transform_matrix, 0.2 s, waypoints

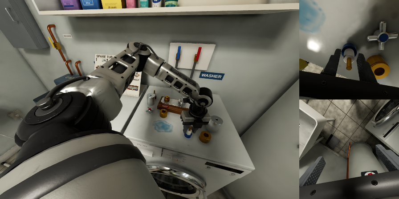R 359 -310 420, 0 0 -100, 0 100 0, 110. L 429 200 41, 0 0 -100, 83 -56 0, 36. Base. Head 55 38. Camera 90 71 474, 46 64 -61, 82 -58 0
right matrix: -1.000 0.000 0.000 0.359 0.000 1.000 0.000 -0.310 0.000 0.000 -1.000 0.420; gripper: 0.110
left matrix: 0.555 0.832 -0.003 0.429 0.832 -0.555 -0.002 0.200 -0.004 -0.002 -1.000 0.041; gripper: 0.036
base: 0.000 0.000 0.000
head: 0.953 0.659

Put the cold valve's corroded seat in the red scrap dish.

right matrix: -1.000 0.000 0.000 0.358 0.000 1.000 0.000 -0.310 0.000 0.000 -1.000 0.420
left matrix: 0.555 0.832 -0.005 0.436 0.832 -0.555 -0.001 0.204 -0.004 -0.003 -1.000 0.067
